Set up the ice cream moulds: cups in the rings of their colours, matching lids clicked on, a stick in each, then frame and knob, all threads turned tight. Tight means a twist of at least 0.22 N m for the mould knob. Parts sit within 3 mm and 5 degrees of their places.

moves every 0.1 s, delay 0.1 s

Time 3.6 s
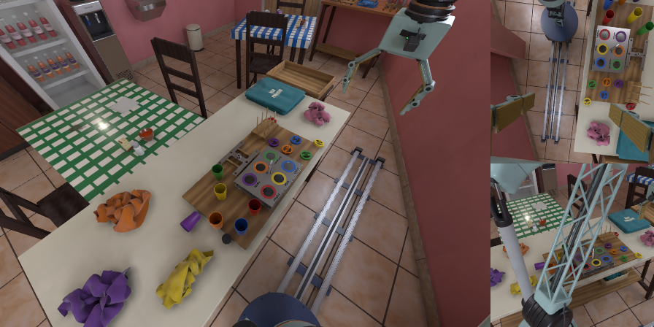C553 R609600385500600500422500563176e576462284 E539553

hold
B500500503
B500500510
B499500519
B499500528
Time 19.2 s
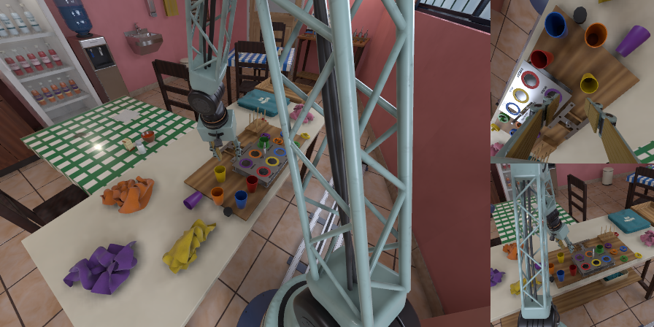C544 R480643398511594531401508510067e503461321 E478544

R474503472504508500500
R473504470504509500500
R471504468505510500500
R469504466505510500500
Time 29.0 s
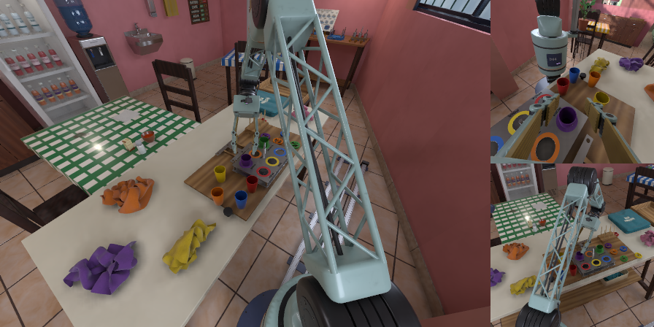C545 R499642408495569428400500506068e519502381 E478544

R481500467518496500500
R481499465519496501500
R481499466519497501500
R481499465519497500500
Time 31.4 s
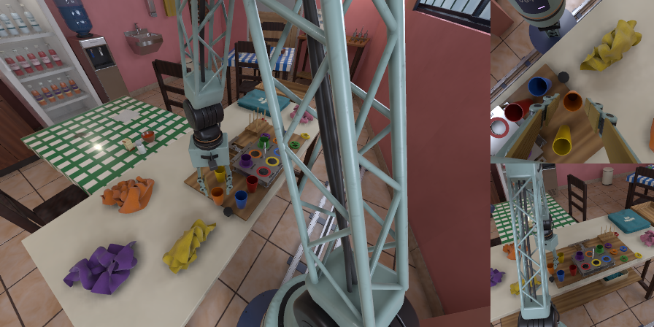C545 R473654362500600500401500490068e501462322 E478544

hold
R500501500
hold
R500500500500500500470
hold
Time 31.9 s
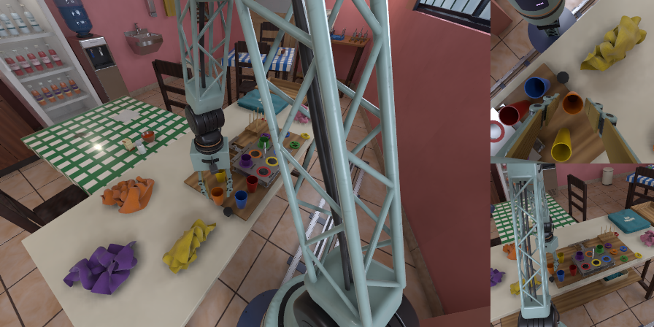C544 R473656362500600500401500490068e499463324 E478544

hold
hold
hold
hold
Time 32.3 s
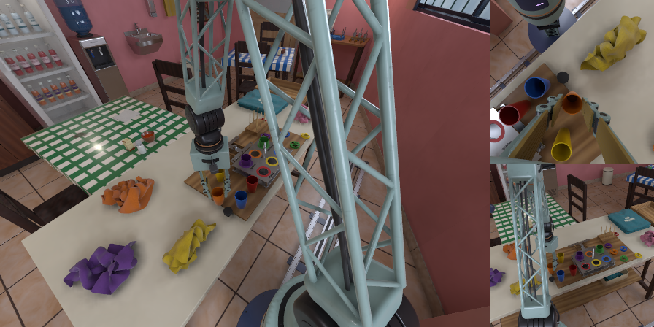C544 R473656362500600500401500490049e499463324 E478544

R500496500
R500489500
R500477501
R501464503
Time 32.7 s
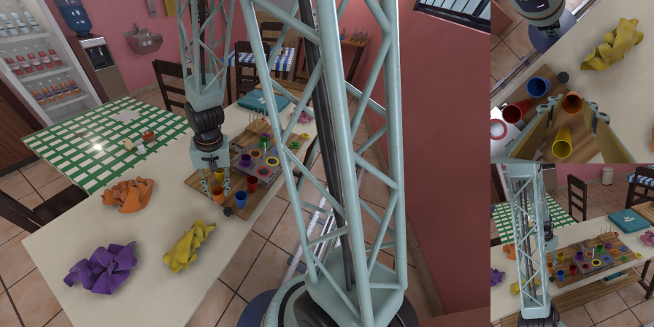C545 R473653362500600500401500490048e501462322 E478544

R506459510
R513464521500499499500
R520475532499497499500
R525487541499497499500
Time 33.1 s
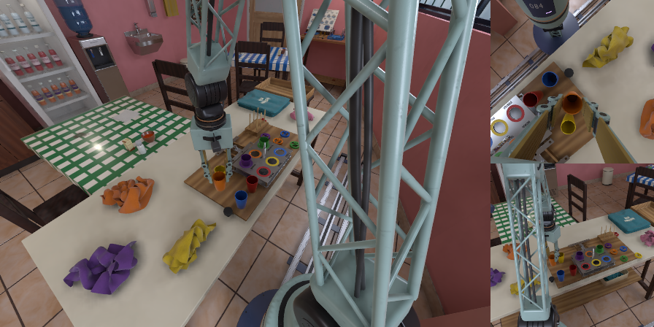C544 R478635371499600500401499487048e513455312 E478544

R527495546500497499500
R528497546501497498500
R529495545502497498500
R529496545503497498500
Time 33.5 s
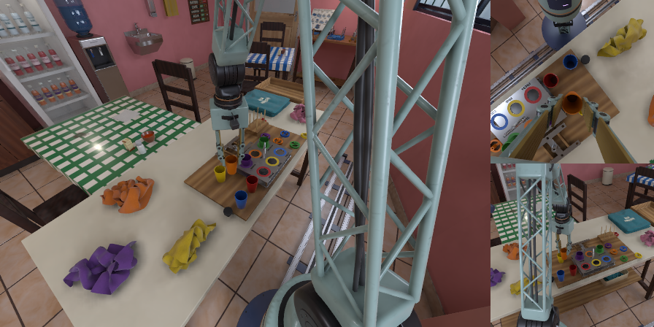C544 R490633390499600498402498483048e519457322 E478544

R528497546502497498500
R528496546502497498500
R528496546502497499500
R529496546502496499500
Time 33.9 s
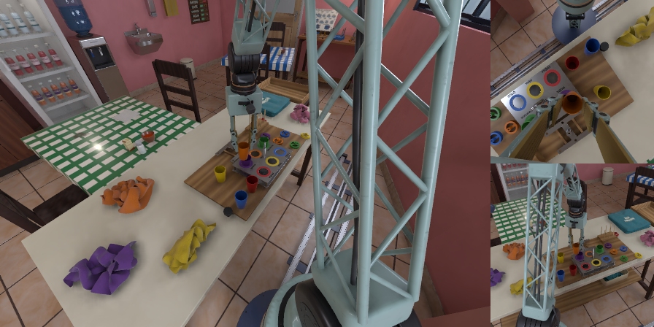C545 R501631408499600498402499479048e523460329 E478544

R528501545502496499500
R526507542502497498500
R521517533502498498500
R512529519
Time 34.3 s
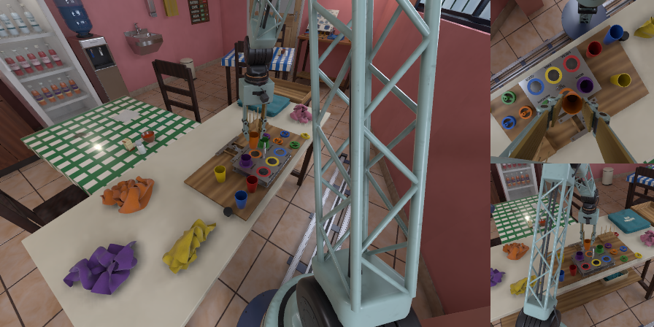C544 R513633428499600498404499473048e529468345 E478544

R505531508
R502522502
R501511500
R500505499
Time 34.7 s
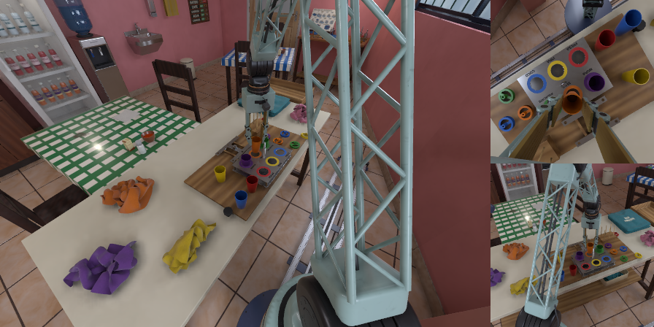C544 R514642430501600499404500473048e528472350 E478544

R500502500
hold
hold
hold
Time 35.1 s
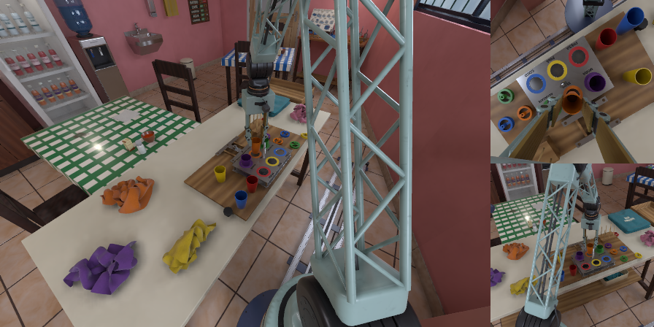C544 R514643430501600500404500473048e528472351 E478544

R500506499
R500513498
R500520499
R500523500
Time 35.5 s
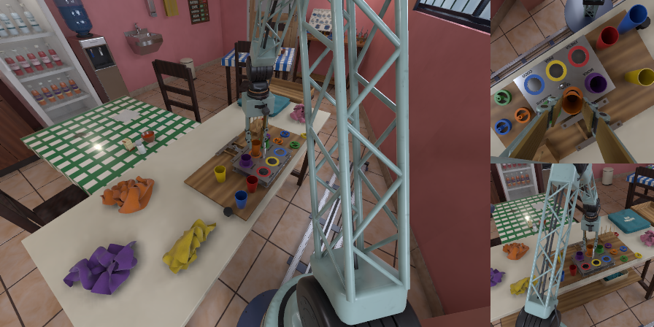C544 R514648430501600500404500473048e527475354 E478544

R500521500
R500513500
R500505500
hold
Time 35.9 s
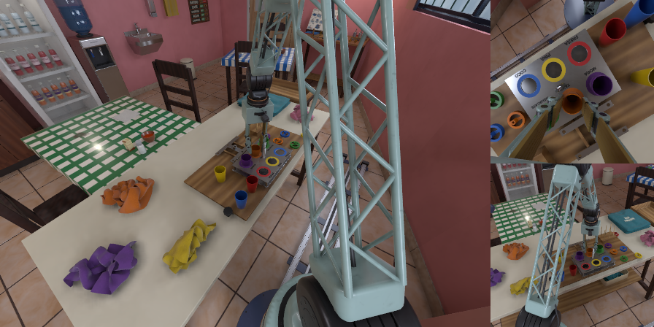C544 R514654429500600500404500473048e527478357 E478544

hold
hold
hold
R500500500501500500515
hold
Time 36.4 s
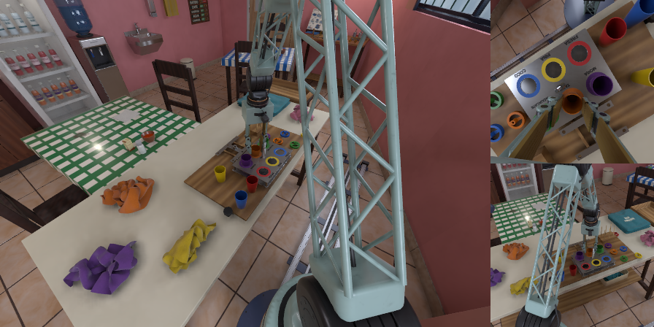C544 R514655429500600500404500473048e527478358 E478544

R500500501500500500500
hold
hold
hold
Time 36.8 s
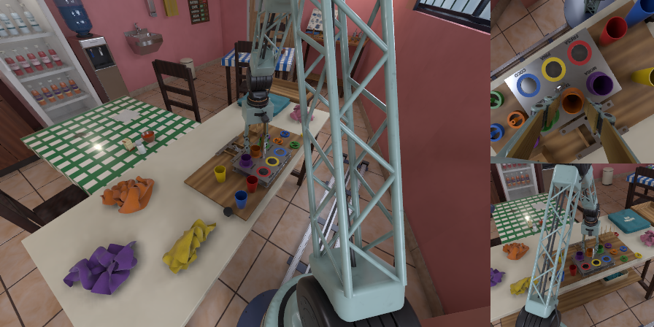C544 R514655430500600500404500473064e527478358 E478544

R500497500
R500490500
R497478498
R492465496
